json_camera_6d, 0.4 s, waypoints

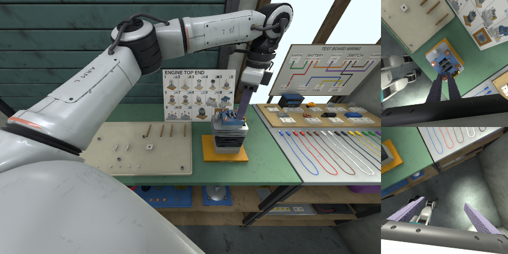R 438 138 157, 0 74 67, 83 38 -42, 128. L 184 -47 462, 0 74 67, 50 -58 64, 17. Base. Head 34 42. Camera 506, 0 -74 -67
{"right": {"position": [0.438, 0.138, 0.157], "rotation": [0.560, -0.553, 0.617, 0.828, 0.375, -0.416], "gripper": 0.128}, "left": {"position": [0.184, -0.047, 0.462], "rotation": [-0.867, -0.333, 0.370, 0.498, -0.584, 0.641], "gripper": 0.017}, "base": [0.000, 0.000, 0.000], "head": [0.593, 0.731]}

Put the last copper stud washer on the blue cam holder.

{"right": {"position": [0.438, 0.138, 0.157], "rotation": [0.560, -0.553, 0.617, 0.828, 0.375, -0.416], "gripper": 0.128}, "left": {"position": [0.184, -0.038, 0.470], "rotation": [-0.867, -0.332, 0.370, 0.498, -0.584, 0.641], "gripper": 0.000}, "base": [0.000, 0.000, 0.000], "head": [0.593, 0.731]}
